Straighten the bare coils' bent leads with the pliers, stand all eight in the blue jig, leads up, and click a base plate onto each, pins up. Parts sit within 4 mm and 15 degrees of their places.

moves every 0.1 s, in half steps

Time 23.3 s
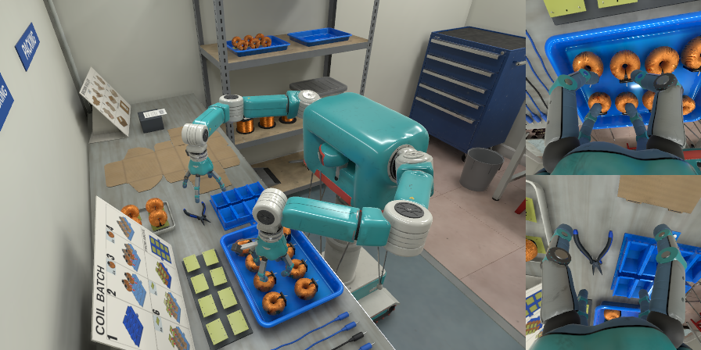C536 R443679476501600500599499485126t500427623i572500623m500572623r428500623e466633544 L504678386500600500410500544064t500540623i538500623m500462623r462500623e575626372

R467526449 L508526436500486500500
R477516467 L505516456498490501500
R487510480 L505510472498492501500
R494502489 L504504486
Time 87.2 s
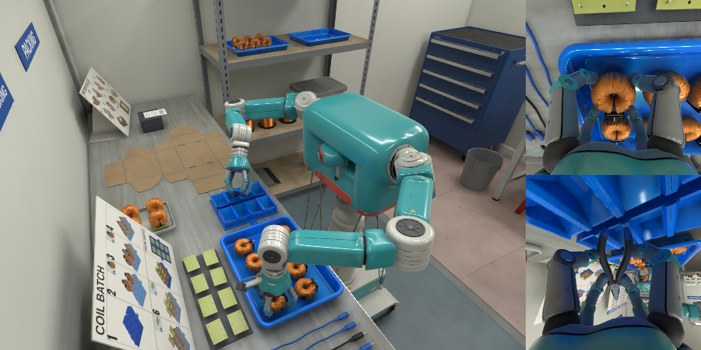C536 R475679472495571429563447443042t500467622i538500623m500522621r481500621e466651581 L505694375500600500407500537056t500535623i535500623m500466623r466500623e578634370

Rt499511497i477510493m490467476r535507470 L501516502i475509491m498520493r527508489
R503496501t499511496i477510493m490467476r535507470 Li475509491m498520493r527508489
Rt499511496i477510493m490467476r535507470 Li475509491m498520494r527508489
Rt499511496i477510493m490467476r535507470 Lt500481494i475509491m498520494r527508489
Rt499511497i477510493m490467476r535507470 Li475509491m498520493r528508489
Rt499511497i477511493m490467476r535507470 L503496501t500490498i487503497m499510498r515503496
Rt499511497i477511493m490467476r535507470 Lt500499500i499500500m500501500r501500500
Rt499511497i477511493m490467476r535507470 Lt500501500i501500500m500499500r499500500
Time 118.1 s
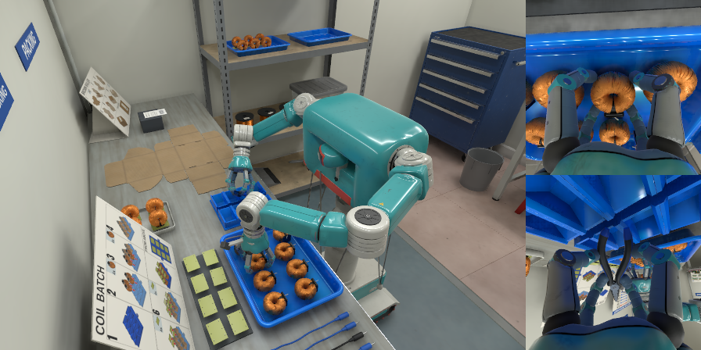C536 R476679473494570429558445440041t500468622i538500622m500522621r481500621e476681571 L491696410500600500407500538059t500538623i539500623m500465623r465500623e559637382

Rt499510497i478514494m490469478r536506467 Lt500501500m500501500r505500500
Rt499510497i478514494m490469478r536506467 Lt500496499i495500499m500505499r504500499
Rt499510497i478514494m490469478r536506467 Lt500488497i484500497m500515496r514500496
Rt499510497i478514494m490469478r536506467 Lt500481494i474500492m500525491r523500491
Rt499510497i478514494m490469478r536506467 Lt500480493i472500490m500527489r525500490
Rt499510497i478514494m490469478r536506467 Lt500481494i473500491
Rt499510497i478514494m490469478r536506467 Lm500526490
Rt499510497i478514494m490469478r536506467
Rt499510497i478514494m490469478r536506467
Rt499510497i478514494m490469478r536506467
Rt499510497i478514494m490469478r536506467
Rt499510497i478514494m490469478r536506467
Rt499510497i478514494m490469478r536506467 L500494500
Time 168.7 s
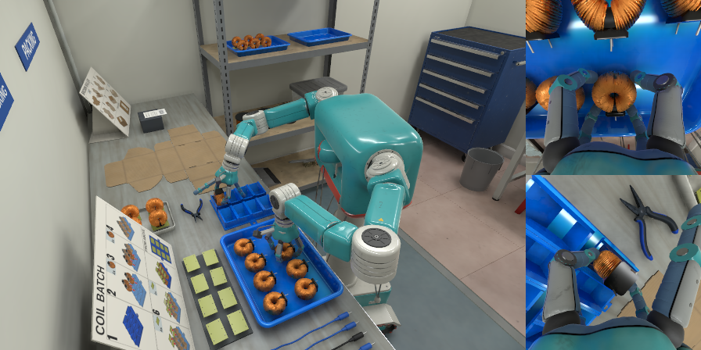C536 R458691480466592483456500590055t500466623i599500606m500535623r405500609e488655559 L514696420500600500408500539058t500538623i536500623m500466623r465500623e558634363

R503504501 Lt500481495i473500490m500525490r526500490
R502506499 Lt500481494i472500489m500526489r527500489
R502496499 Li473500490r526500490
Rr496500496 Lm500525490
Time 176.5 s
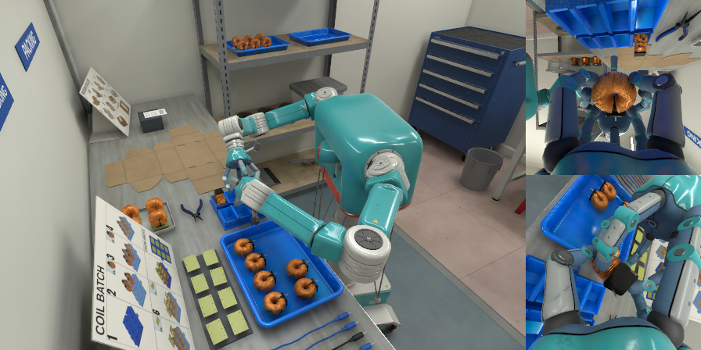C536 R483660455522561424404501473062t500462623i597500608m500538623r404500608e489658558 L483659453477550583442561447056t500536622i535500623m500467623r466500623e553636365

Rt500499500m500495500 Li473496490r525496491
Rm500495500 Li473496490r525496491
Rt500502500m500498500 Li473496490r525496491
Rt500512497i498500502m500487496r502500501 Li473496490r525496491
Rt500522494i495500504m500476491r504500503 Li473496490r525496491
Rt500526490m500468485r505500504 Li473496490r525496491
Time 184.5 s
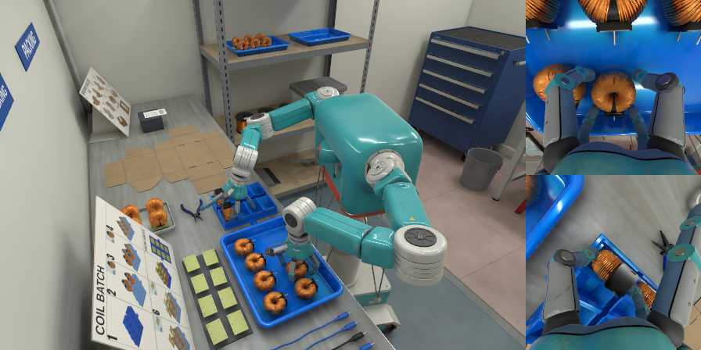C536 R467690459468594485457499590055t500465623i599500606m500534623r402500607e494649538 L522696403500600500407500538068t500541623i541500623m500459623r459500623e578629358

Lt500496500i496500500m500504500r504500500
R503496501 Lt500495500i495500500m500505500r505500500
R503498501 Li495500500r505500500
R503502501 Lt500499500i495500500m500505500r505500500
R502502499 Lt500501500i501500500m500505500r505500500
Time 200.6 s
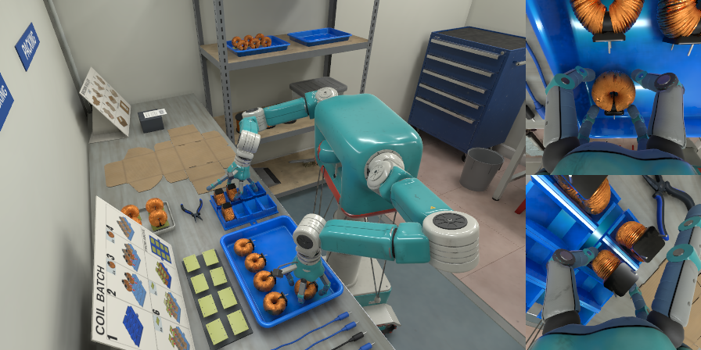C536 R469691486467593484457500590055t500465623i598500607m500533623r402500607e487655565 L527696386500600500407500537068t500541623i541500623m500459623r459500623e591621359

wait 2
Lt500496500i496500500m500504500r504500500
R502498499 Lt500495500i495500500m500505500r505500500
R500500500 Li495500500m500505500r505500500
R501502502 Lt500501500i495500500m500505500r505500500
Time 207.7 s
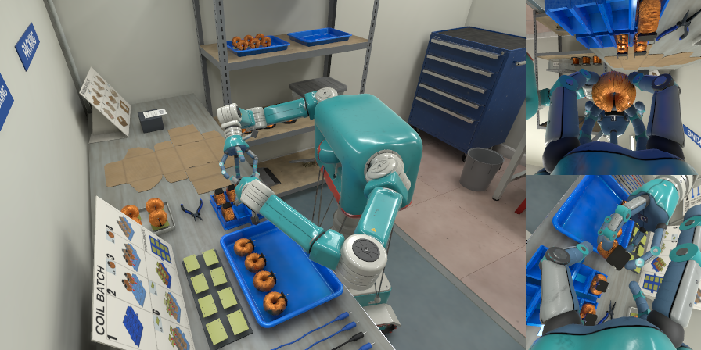C536 R481654463521562424404500473076t500455623i597500608m500545623r404500609e487655565 L483659454477550584441561447055t500536623i535500623m500467623r466500623e552643365

R513530458501500502500 Li473497490r526497490
R512524468 Li473497490r526497490
R509514479 Li473497490r526497490
R506506490 Li473497490r526497490
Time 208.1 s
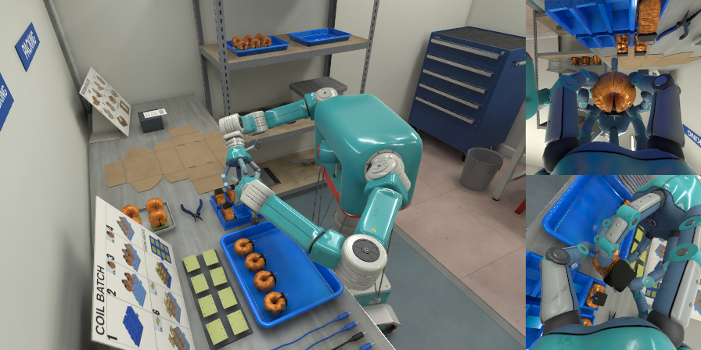C536 R483660456521562425404500473076t500455623i597500608m500545623r404500609e488656560 L483659453477550584441561447055t500536623i535500623m500467623r466500623e552643365

Li473497490r526497490
Li473497490r526497490
Li473497490r526497490
Rt500504500m500496500 Li473497490r526497490
Rt500505500m500495500 Li473497490r526497490
Rt500505500m500495500 Li473497490r526497490
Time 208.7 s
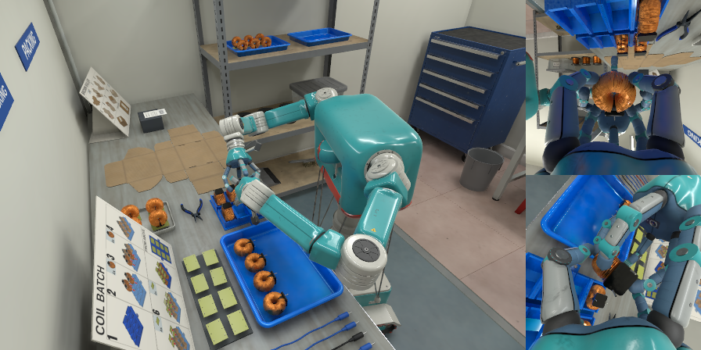C536 R483660456521562425404500473069t500459623i597500608m500542623r404500609e489657559 L483659454477550584441561447055t500536623i535500623m500467623r466500623e552643365

Rt500505500m500495500 Li473497490r526497490
Rt500505500m500495500 Li473497490r526497490
Rt500505500m500495500 Li473497490r526497490
Rt500502500m500495500 Li473497490r526497490
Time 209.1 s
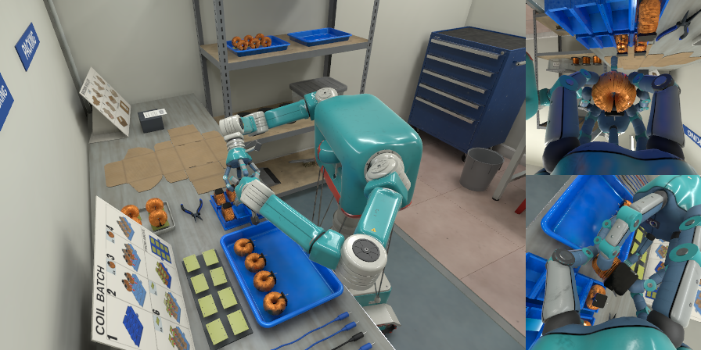C536 R483660456521562425404500473060t500463623i597500608m500537623r404500609e489657559 L483659453477550584441561447055t500536623i535500623m500467623r466500623e552643365

Rt500499500m500495500 Li473497490r526497490
Rt500504499i499500501m500495499 Li473497490r526497490
Rt500514497i496500504m500483495r504500503 Li473497490r526497490
Rt500523493i495500504m500472489r505500504 Li473497490r526497490
Rt500525491i495500504m500468486r505500504 Li473496490r526496490
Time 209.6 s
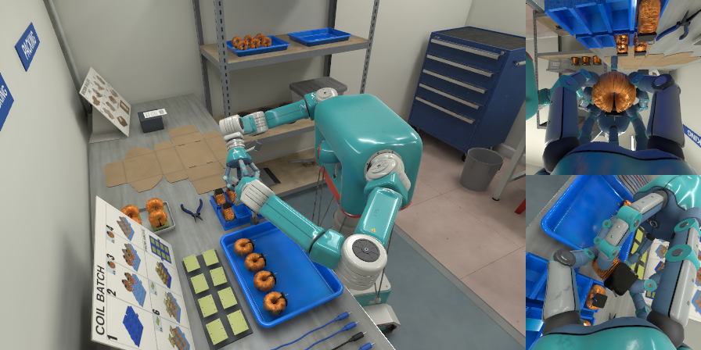C536 R483660456521562425404500473056t500465623i593500611m500534623r407500611e489657559 L483659453477550584441561447055t500536623i535500623m500467623r466500623e552643365

Rt500525490i495500504m500467485r505500504 Li473496490r526496490
Ri495500504r505500504 Li473496490r526496490
Ri495500504r506500504 Lt500481493i473496490r526496490
Rt500524491i494500504r506500504 Li473496490r526496490
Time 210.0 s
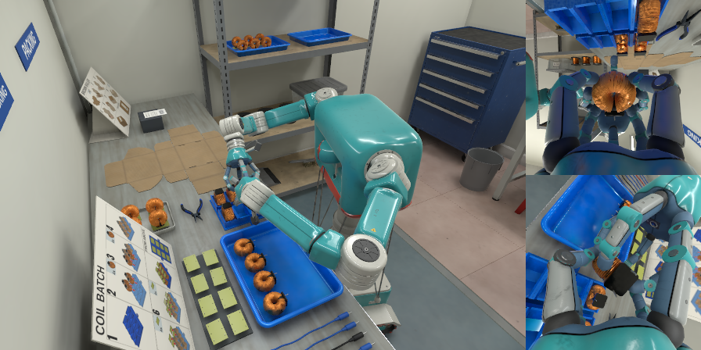C536 R483660456521562425404500473055t500465623i589500615m500534623r413500616e489657559 L483659453477549584441561447055t500536623i535500623m500467623r466500623e552643365

Ri494500504r506500504 Li473496490r526496490
Ri505500496r493500495 Li473496490r526496490
Ri507500494r490500493 Li473496490r526496490
Rr491500493 Li473496490r526496490
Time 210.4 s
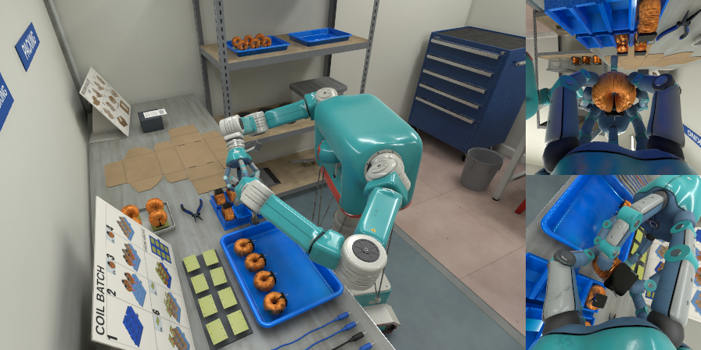C536 R483660456521562424404500473055t500465623i591500612m500534623r408500613e489657559 L483659454477549584441561447055t500536622i535500623m500467623r466500623e552644365

Ri507500494r494500494 Li473496490r526496490
Ri506500495r495500495 Li473496490r526496490
Rr495500495 Li473496490r526496490
Li473496490r526496490
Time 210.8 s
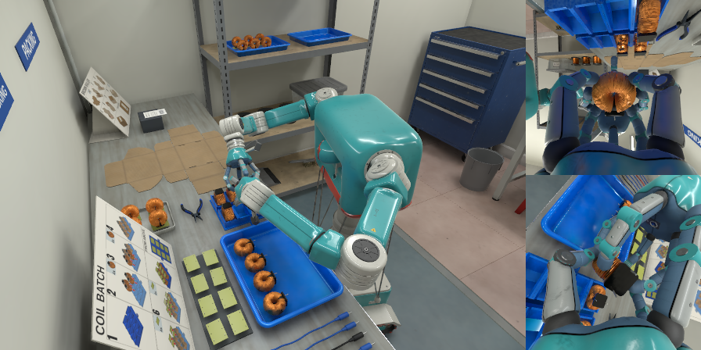C536 R483660456521562425404500473055t500465623i598500607m500534623r404500608e489657559 L483659454477550584441561447056t500537622i535500623m500467623r465500623e552644365

Li473496490r526496490
Li473496490r526496490
Lt500481494i473496490r526496490
Li473496490r526496490
Li473496490r526496490
Li473496490r526496490
Lt500486495i479497493m500519494r520497493
Lt500495499i493499499m500507499r507499499
Lt500501500i501500500m500499500r499500500
Lt500502500i502500500m500498500r498500500
Lt500503500i503500500m500497500r497500500
L503498501t500503500i503500500m500496500r496500500
Li503500500r497500500
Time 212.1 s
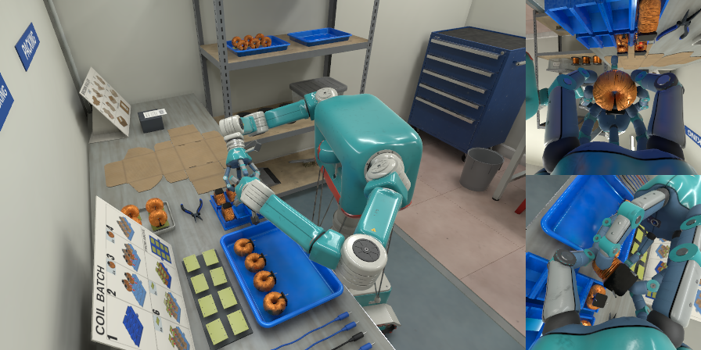C536 R483660456521562425404500473055t500465623i598500607m500534623r404500608e489657559 L483659454477549584441561447063t500540623i538500623m500464623r462500623e552643365

hold
Lt500499500i502500500m500497500r498500500
Lt500499500m500497500
L503496496t500500501
L508484477m500498500
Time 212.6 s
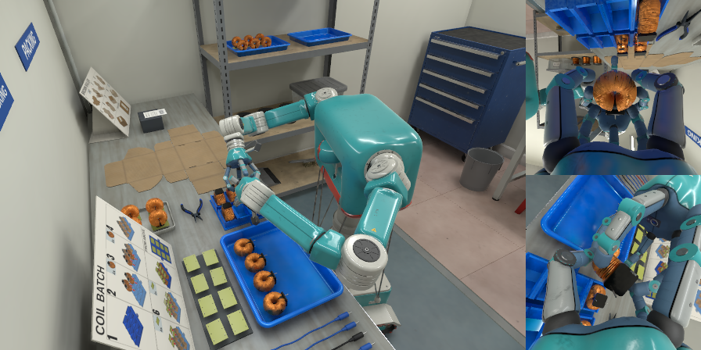C536 R483660456521562425404500473055t500465623i598500607m500534623r404500608e489657559 L483659453477550584441561447067t500541623i541500623m500460623r460500623e553643365

R501496502 L513474457496502502500
R498502513502506499500 L512482448485516506500
R496510525505516497500 L507496450475532512500
R493510524511530494500 L499510462469542515500
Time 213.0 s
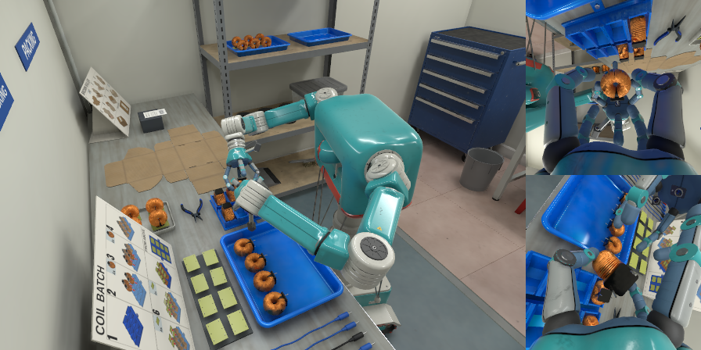C536 R482662459516564425402502481055t500465623i598500607m500534623r404500608e488657562 L485657442486559580430551450069t500541624i541500623m500459623r459500623e555641364

R497502515517544493500e497490511 L496522472466544517500
R500498509518550492500e496478500 L496526477464544518500
R500500509520552491500e494472494 L496526480464546518500
R497502511520552491500 L496528480464546518500
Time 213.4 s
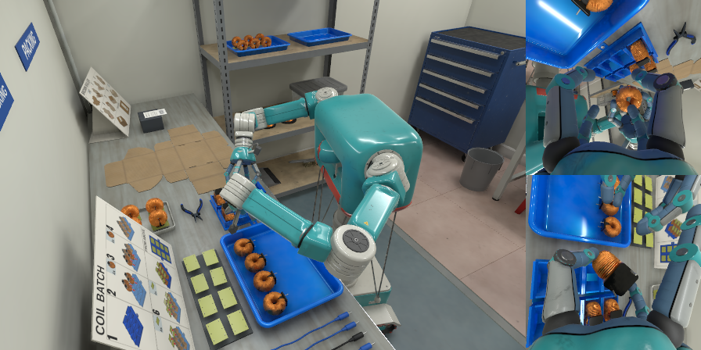C536 R481664461493574433402508518055t500466623i598500607m500534623r404500608e487653563 L484663437502577564410529467069t500541624i541500623m500459623r459500623e546640368

R498500508518552490500 L496528480466546517500
R500498509518552490500 L497526479464546518500
R500500509520552491500 L497526481464544518500
R498500508520552491500 L497526481465544519500
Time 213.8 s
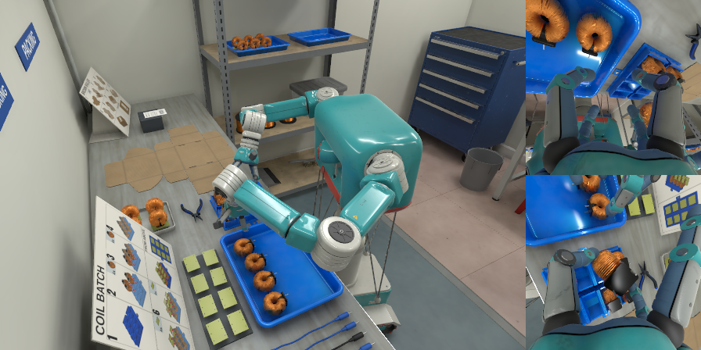C536 R479665463476583450417509555055t500466623i598500607m500534623r404500608e487647558 L483670432508592539401512494069t500541624i541500623m500459623r459500623e539638373

R498502508520552491500 L497526479465546519500
R499504507518550490500 L498526480466544517500
R499508507518550490500 L498526483466542517500
R498516505515542494500 L498524483469538515500
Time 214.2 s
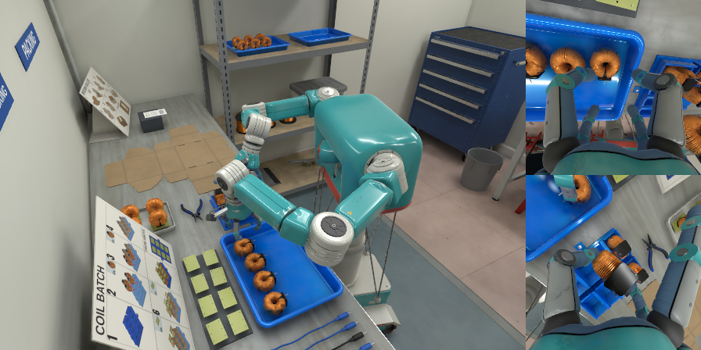C536 R478668465468591473443504582055t500466623i598500607m500534623r404500608e489641549 L482677427505599512403501525069t500541624i541500623m500459623r459500623e536637376

R501522502513534495500 L499518487475532512500
R503522501510524497500 L501510490482522510500
R503516501505516497500 L502506495489514506500
R503506501
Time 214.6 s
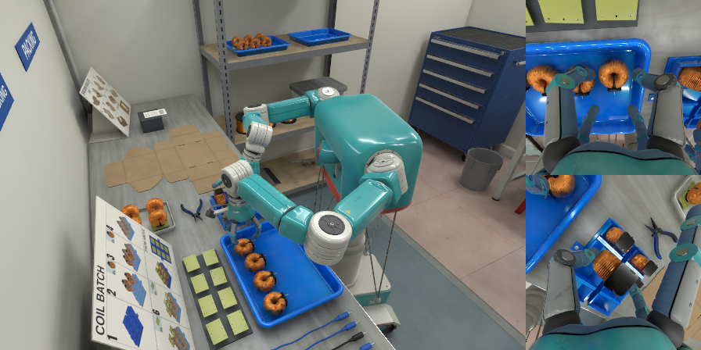C536 R478672465466593483456500590055t500465623i598500607m500534623r404500608e491641544 L481680424500600501408500538069t500541624i541500623m500459623r459500623e535636376

L501498502498502501500
hold
hold
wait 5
R502494499
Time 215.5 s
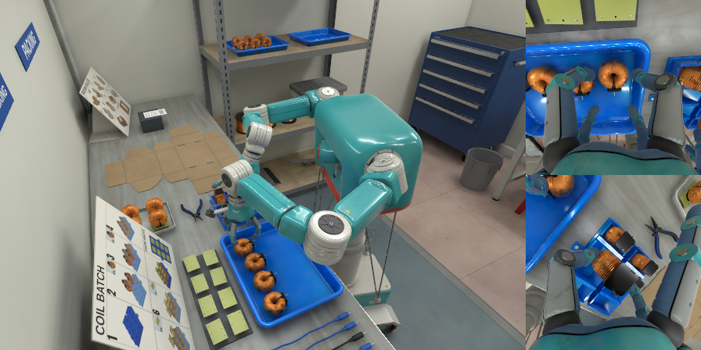C536 R478673465467593484457500590055t500465623i598500607m500534623r404500608e491641544 L481680424500600500408500539069t500541624i541500623m500459623r459500623e535636376

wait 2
R503494501
hold
R503498501 L502500499
R503514501502500499500 L503514501
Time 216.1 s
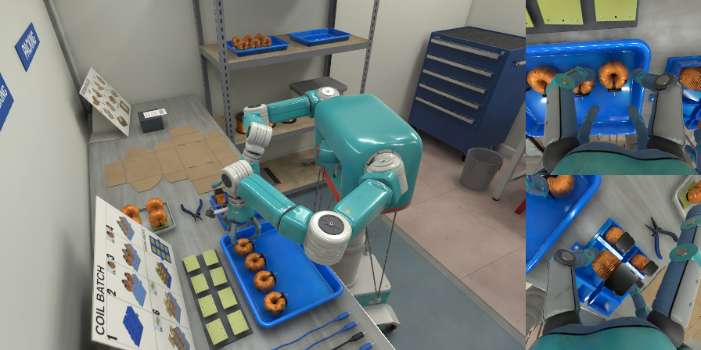C536 R478673465467593484457500590055t500465623i598500607m500534623r404500608e491641544 L481680424500600500408500539069t500541624i541500623m500459623r459500623e535636376

R504532500e504526498 L504530500
R504548500504500498500 L505544502
R504554500 L504550503
R503550501 L503546501
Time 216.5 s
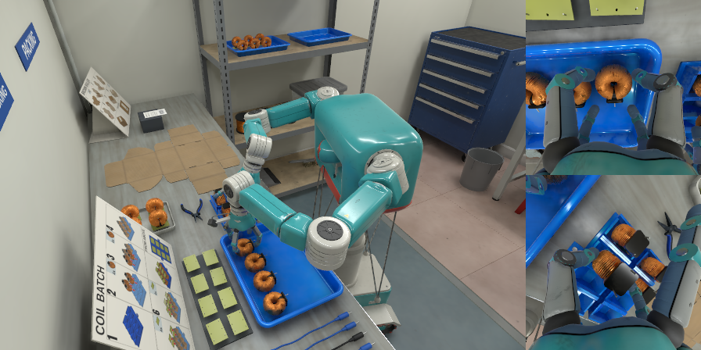C536 R478684465468594486457499590055t500465623i598500607m500534623r404500608e491647543 L482690425500600500408500539069t500541624i541500623m500459623r459500623e536640376

R503540501 L502538499
R503524501499500498500 L503526501
R503516501 L503516501
L501506502
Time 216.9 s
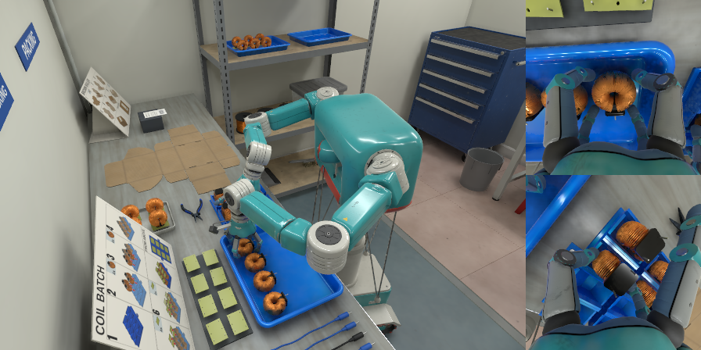C536 R478690465469594485457500590055t500465623i598500607m500534623r404500608e492651544 L482696424500600500408500539069t500541624i541500623m500459623r459500623e536644376

R503498501
hold
hold
Lt500495499i496500500m500504500r504500500
R503498501 Lt500494499i495500500m500505500r505500500
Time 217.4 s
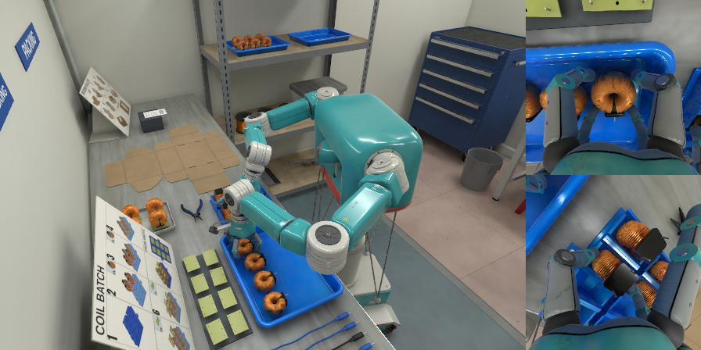C536 R479690465469594485457500590055t500465623i598500607m500534623r404500608e492651544 L482696425500600500408500539065t500539623i539500623m500460623r461500623e536644376

R503500501 Li495500500r505500500
R503500501 Lt500501500i495500500m500505500r505500500
R502500499 Lt500501500i500500499m500505500r505500500
R502502499 Lt500500501i499500500m500501500r501500500
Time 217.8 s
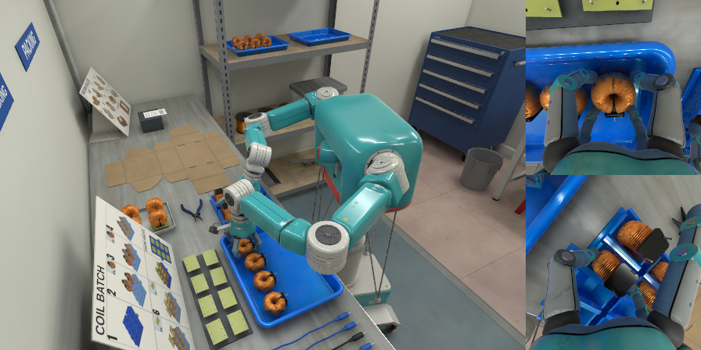C536 R478691465469594485457500590055t500466623i598500607m500534623r404500608e492652544 L482696425500600500408500539060t500538623i537500623m500465623r464500624e536644376

R503502501 Lt500492498i489500497m500510497r511500497
R503504501 Lt500484496i478500494m500520494r521500493
R502498499 Lt500480494i471500490m500527490r528500489
Lt500481494
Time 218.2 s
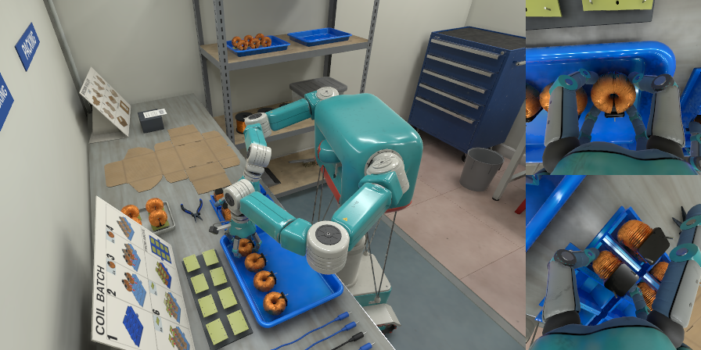C536 R478692465469594485457500590055t500466623i598500607m500534623r404500608e492652545 L482696425500600500408500539056t500536623i535500623m500466622r466500623e536644376

hold
R504496500
hold
hold
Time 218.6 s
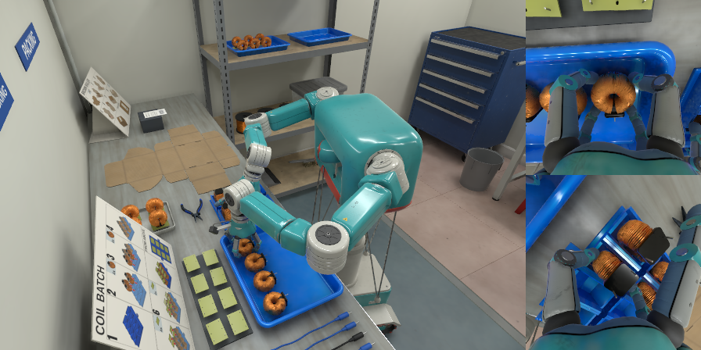C536 R478692465469594485457500590055t500466623i598500607m500535623r404500608e492652544 L482696425500600500408500539056t500536623i535500623m500466622r466500623e536644376

Rt500522492m500468486
Rt500511497m500483495r499500499
Rt500499500m500500501r499500500
Rt500498500m500501500r499500500
Rt500497500m500502500r501500501
Rt500496500m500502500r500500499
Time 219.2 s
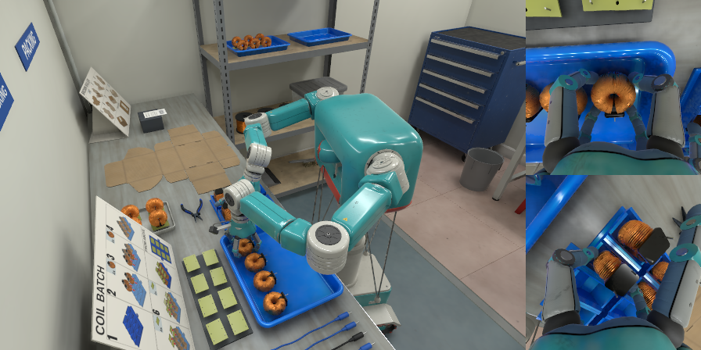C536 R479692465469594485457500590060t500464623i598500607m500537623r402500607e492652544 L482696425500600500408500539056t500536623i535500623m500466622r466500623e536644376

Rt500492500i499500501m500507500r500500499
Rm500508499r500500501
Rm500506499
Ri499500501m500502500
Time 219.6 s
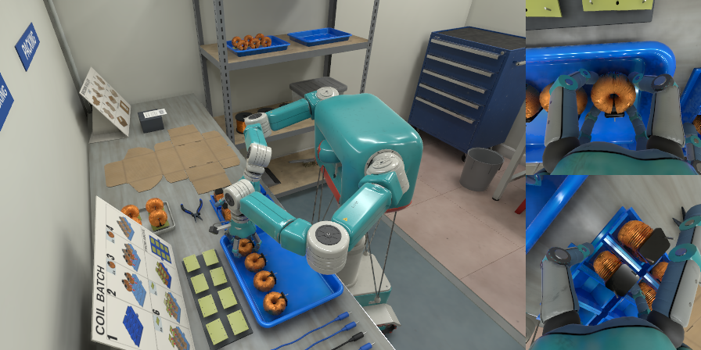C536 R479692465469594485457500590075t500456623i597500608m500544623r403500608e492652544 L482696425500600500408500539056t500536623i535500623m500466622r466500623e536644376

hold
L503480501
L503456501
R503482501 L500430504504494498500
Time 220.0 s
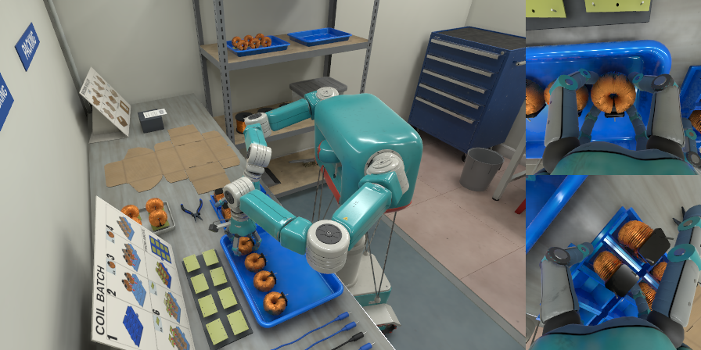C536 R478692465469594485457500590075t500456623i597500608m500545623r404500609e492652544 L482693424500600500408500539056t500536623i535500623m500466622r466500623e536642376

R503460501 L500412509509488495500
R501436502496494502500 L500418516518476492500
R500420504493482504500 L502444524527466487500
R500424509488468507500 L502466529532458484500
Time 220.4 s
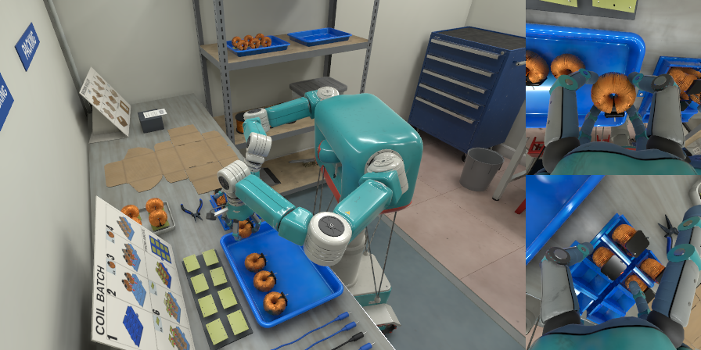C536 R478680466468593481452501588075t500456623i597500608m500545623r404500609e490646546 L482678428505599513403502523056t500536623i535500623m500466622r466500623e535637376

R501440511484458509500 L503474530532456484500
R500452512480452509500 L503472530532456484500
R500456512480450509500e488514561 L503472530532458484500
R499458514480450509500 L503474530534458483500
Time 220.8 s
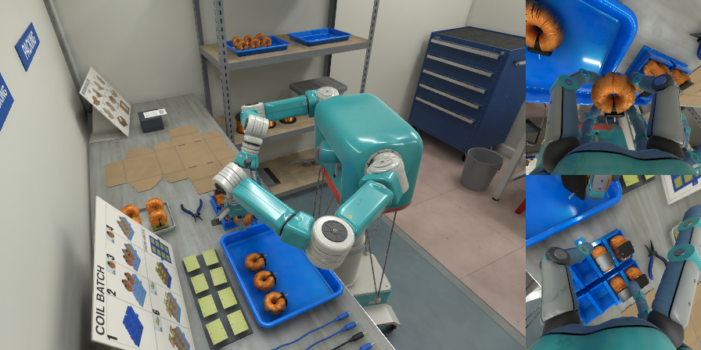C536 R478669467473587459425508566075t500456623i597500608m500545623r404500609e487645558 L482673435508592539401512493056t500536623i535500623m500466622r466500623e537639375

R498458513480450509500 L505474529534458483500
R498456513480450509500 L505474529532458484500
R500456512480450509500 L505472529532458484500
R498458513480450509500 L505472529532458484500
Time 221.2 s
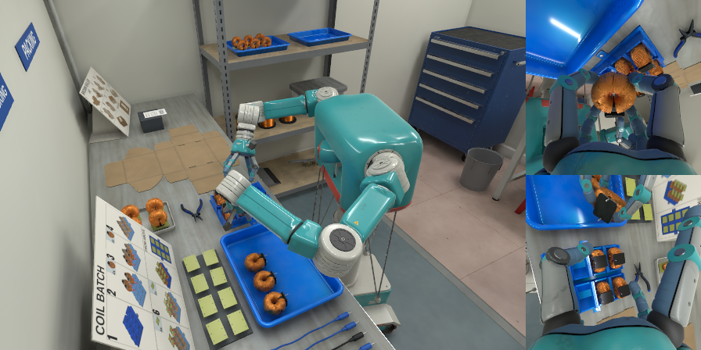C536 R478660470487578439406510532075t500456623i597500608m500545623r404500609e486647568 L482667442502578563410529467056t500536623i536500623m500466622r466500623e542643372

R498458513480450509500 L506474531532458484500
R499460507480450509500 L506474531532458484500
R504466498481452511500 L505474529532458484500
R508478489482458510500 L505476525529462486500
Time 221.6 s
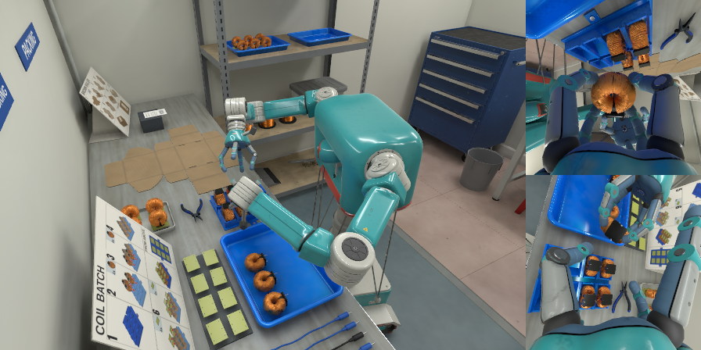C536 R478652471507568427400505495075t500456623i597500608m500545623r404500609e486650572 L483662449488561578428549451056t500536623i536500623m500466622r466500623e548645368

R512490480486464508500 L505480522524470489500i472499490m499525491r526499490
R511496478489474506500 L503484519518478492500
R509498484493482504500 L502488512513484495500
R507498492496490502500 L503492505506492499500
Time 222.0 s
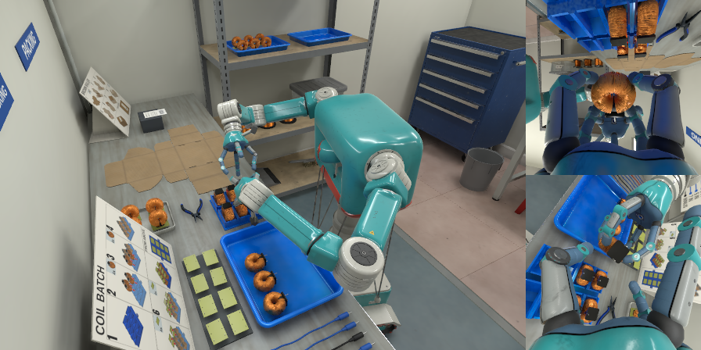C536 R480651467520562424403500475075t500456623i597500608m500545623r404500609e487653568 L483659453477551583441561447056t500536623i536500623m500466622r466500623e552646366

hold
L503496501500500500500
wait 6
Li472499490m499525491r526499490
R503498501 Li472499490m499525491r526499490
Li472499489m499525491r526499490
Li472499489m499525491r526499490
R500498500 Li472499489m499525491r526499490
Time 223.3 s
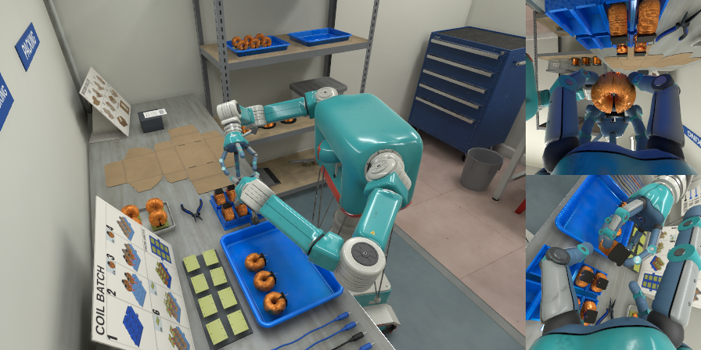C536 R481651466521562424404500473075t500456623i597500608m500545623r404500609e487653568 L483659453477550583441561447056t500536623i536500623m500466622r466500623e552646366

Li472499489m499525491r526499490
R505506488 Li472499489m499525491r526499490
R510520472 Li472499489m499525491r526499490
R512530459 Li472499489m499525491r526499490
